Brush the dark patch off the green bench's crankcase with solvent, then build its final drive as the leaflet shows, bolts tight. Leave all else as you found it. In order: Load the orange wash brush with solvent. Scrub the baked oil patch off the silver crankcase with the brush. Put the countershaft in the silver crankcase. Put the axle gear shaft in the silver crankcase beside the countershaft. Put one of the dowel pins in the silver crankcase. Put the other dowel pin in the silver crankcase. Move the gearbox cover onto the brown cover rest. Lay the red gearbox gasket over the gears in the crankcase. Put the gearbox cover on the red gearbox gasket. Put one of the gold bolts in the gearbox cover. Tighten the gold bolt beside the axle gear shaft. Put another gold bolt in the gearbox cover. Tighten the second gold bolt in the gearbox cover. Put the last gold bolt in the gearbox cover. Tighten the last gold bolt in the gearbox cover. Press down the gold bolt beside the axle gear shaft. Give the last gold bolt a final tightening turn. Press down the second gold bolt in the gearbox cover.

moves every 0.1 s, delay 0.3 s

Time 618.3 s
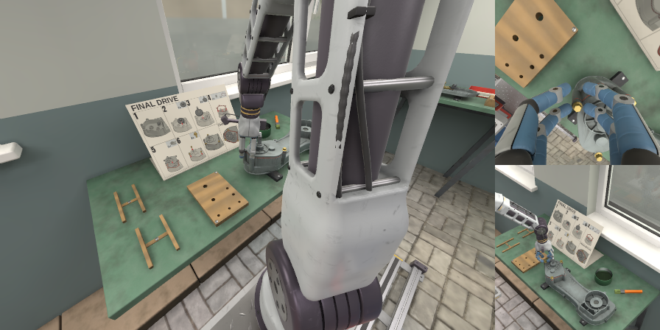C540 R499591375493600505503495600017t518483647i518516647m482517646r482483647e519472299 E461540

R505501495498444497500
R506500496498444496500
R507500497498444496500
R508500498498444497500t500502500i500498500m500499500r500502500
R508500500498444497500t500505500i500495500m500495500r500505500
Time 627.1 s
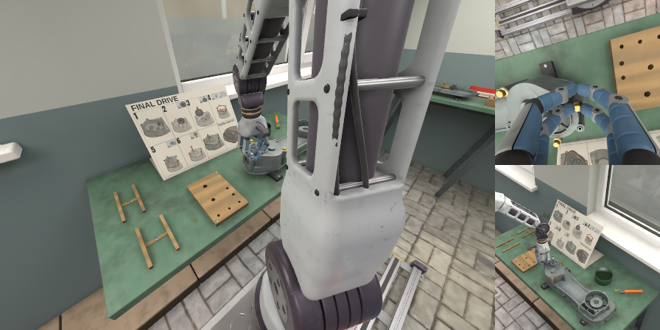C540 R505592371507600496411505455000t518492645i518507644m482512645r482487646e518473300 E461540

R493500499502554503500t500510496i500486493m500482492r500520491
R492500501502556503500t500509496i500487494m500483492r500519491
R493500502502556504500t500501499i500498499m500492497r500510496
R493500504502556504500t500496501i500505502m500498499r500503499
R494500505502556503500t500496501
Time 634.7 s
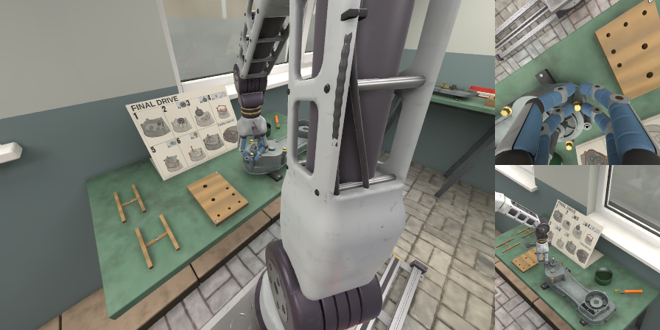C540 R504591371504600495401504489004t518490647i518510646m482512647r482488648e518473300 E461540

R494500503501546503500r500502499
R495500504501546503500
R496500505502547503500m500497498
R497500505502547503500m500498499
R498500506501546503500
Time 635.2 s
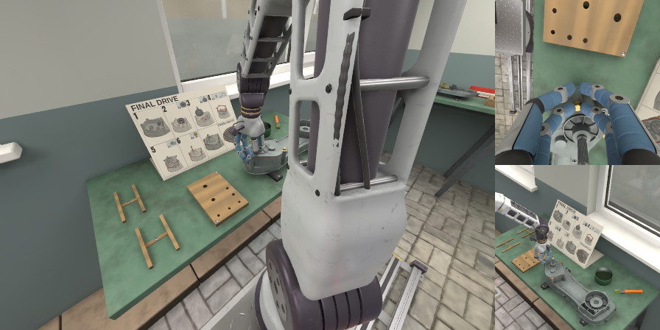C540 R500592372496600498428499569004t518490647i518510646m482511647r482489647e519473300 E461540

R499500506501543502500
R499500504501528501500
Rt500498500i500502500m500500499r500500499
Rt500495500i500505500m500504499r500496499
Rt500493500i500507500m500507500r500493500
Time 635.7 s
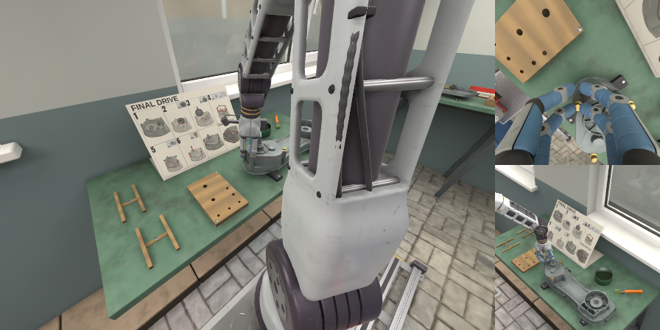C540 R499591375494600505501495600004t518490647i518510646m482511647r482490647e519472298 E461540

Rt500495500m500507500r500492500
Rm500504501r500496501
hold
hold
hold
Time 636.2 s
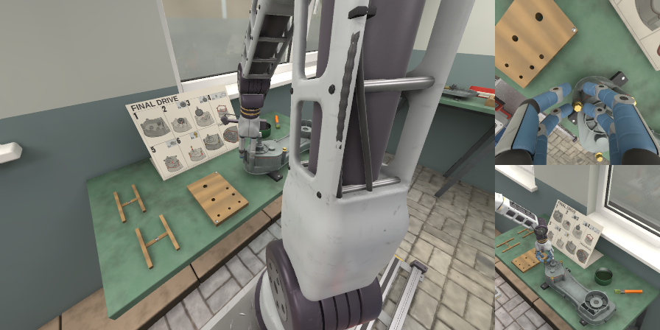C540 R499592375493600506505495600017t518483647i518516646m482516646r482483646e519472298 E461540

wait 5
R501499497499477499500
R502499493498454498500
R503500493498445497500
R503501493498444497500
R505501494498444497500
R506500496498444497500
R507500498498444497500
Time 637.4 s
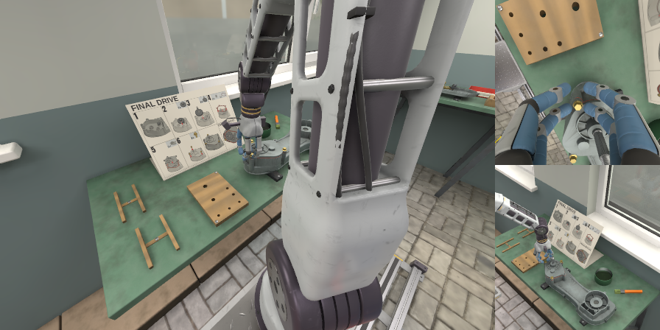C540 R500591373494600500453497588018t518483647i518517647m482517647r482483647e519472299 E461540

R507500499498444497500
R508500500498444496500
R507500501499447497500t500502500i500498500m500498500r500502500
R504500501499467498500t500506500i500495500m500495500r500506500
R501500500500488499500m500495500
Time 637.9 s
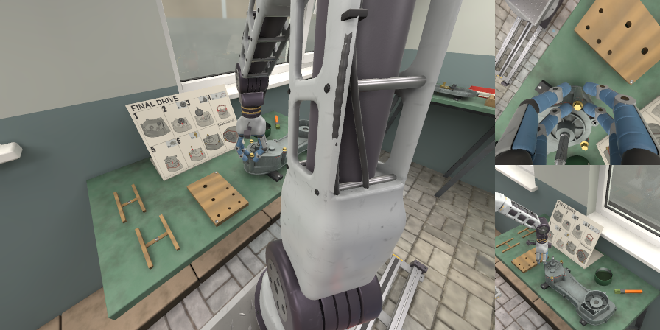C540 R503591370502600495400503503018t518483647i518517647m482517647r482483647e518473300 E461540

Rt500505500i500495500m500494500r500506500
R500500500t500502499i500498499m500497499r500504499
Rt500503498i500495498m500494497r500507497
R500500500500504500500t500501500i500498500m500498499r500503499
R497500499500520501500t500500501m500498500
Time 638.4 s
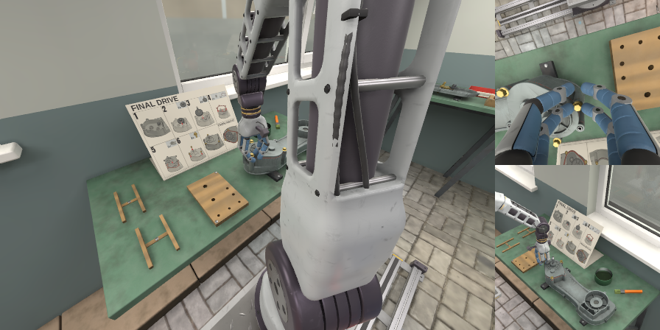C540 R506591371508600497411505454008t518489647i518513647m482513647r482486647e518473300 E461540

R495500499501537502500t500499501m500497500
R494501499502545503500r500504499
R494501500502546503500m500495499
R494500501501546503500r500504499
R494500502501547503500m500497499
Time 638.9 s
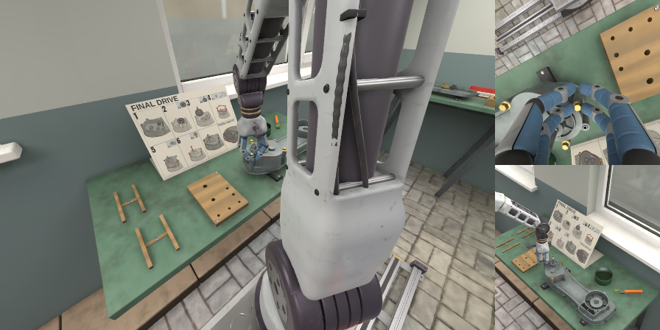C540 R504592371506600495402504481004t518490647i518510646m482513647r482487647e518473300 E461540

R494500503502547503500m500499499
R495500504502546503500
R496500505501546503500
R497500506501547503500m500499500
R498501506501547503500
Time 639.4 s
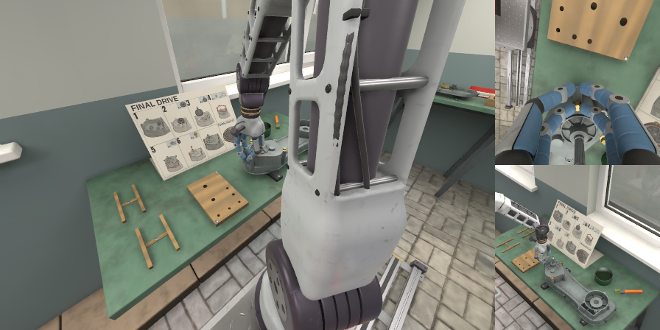C540 R500592372496600498428498569004t518490647i518510646m482510647r482489647e519473299 E461540

R499501506502543502500
R499500504501527501500
R499500501500510501500t500498500i500502500m500501500r500500499
Rt500495500i500506500m500505500r500496499
Rt500493500i500507500m500507500r500493499
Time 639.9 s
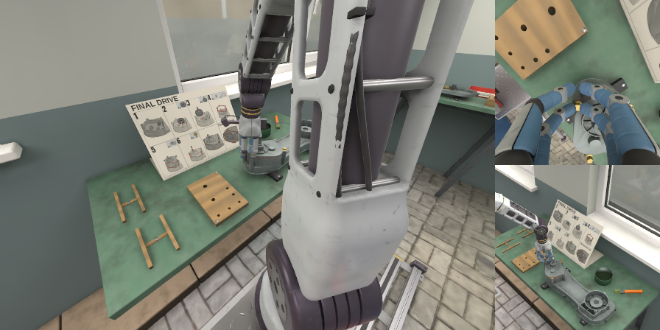C540 R499591375494600505501495600004t518490647i518510646m482511647r482489647e519472298 E461540

Rt500495500r500494500
Rm500503500r500496501
hold
hold
hold
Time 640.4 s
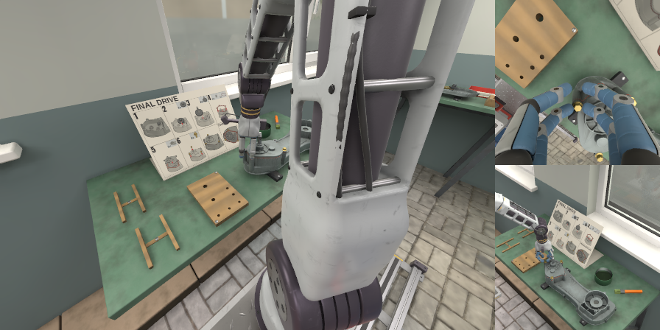C540 R499591375493600505505495600016t518484647i518516646m482516647r482484646e519472298 E461540

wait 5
R501500497500481499500
R501500495499462498500
R502500494499455497500
R502500494498454497500
R503501495498454497500
R504502496498457498500t500502500i500499500m500498500r500502500
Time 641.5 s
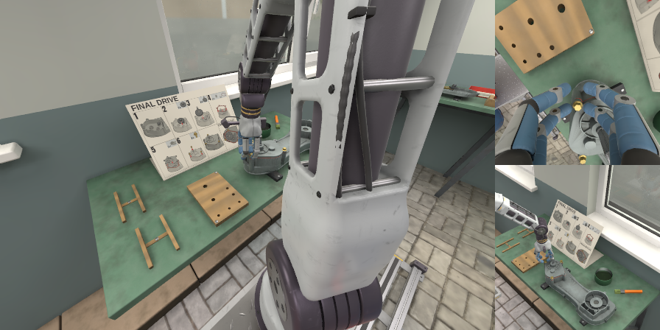C540 R499591374493600502469496595018t518483647i518517646m482517647r482483647e519472299 E461540

R503501497499473499500t500505500i500495500m500495500r500505500
R501500499500490499500t500505500r500505500
Rt500505500i500495500m500495500r500505500
Rt500502499i500498499m500497499r500503499
Rt500503498i500495498m500494497r500507497
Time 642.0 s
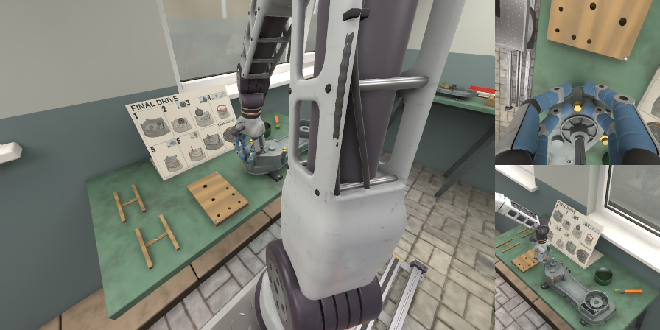C540 R501592371498600497417500555011t518487647i518514647m482513647r482486647e519473300 E461540

R500500500500502500500t500503498i500495498m500494497
R499500501500511501500t500503499i500495498m500493497r500508497
R498499502501521502500m500493498
R498499503501526501500
R498500503501526501500t500501500
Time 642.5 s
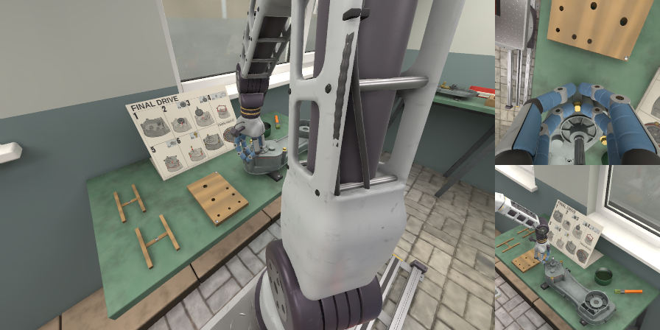C540 R501592371498600497418500558001t518491645i518508645m482512646r482487646e519473300 E461540

R498500503501526502500
R498499503501526502500
R498500503501526501500
R499500503501524501500
R499500502500515501500
